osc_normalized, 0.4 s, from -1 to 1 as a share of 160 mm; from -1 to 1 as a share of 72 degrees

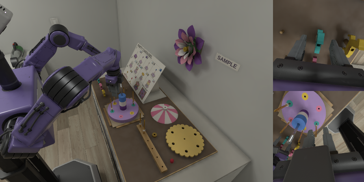R 469 -57 225, 0 0 -100, -69 -73 0, 24. L 536 196 51, 0 0 -100, -100 8 0, 57. Camera 280 -686 755, 35 70 -63, 89 -45 -1

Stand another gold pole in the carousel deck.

[0.275, -0.616, -0.016, 0.000, 0.000, 0.000, 0.49, 0.000, 0.000, 0.000, 0.000, 0.000, 0.000, -0.21]
